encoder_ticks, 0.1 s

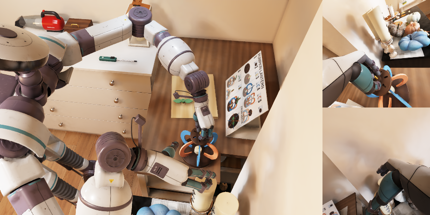R joints 68 48 -12 136 44 -106 104, 635 -257 526, 53 53 -66, 69 -72 -2, 119, tips 21 -14 152, 30 130 154, 6 130 155. L joints 105 44 -94 101 90 -46 -8, 712 55 198, -1 0 -100, -45 89 0, 16, tips 21 -38 153, 34 -76 155, 9 -72 153. Torso joints 504. Base. Camera 574 -627 1253, -4 62 -79, 100 3 -3
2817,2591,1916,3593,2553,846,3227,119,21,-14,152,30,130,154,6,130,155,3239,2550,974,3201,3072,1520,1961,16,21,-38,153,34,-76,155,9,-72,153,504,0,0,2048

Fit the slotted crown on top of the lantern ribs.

2817,2590,1916,3594,2554,845,3228,119,21,-14,152,30,130,154,6,130,155,3238,2557,975,3206,3065,1527,1981,1,24,-49,150,32,-67,152,8,-69,152,504,0,0,2048
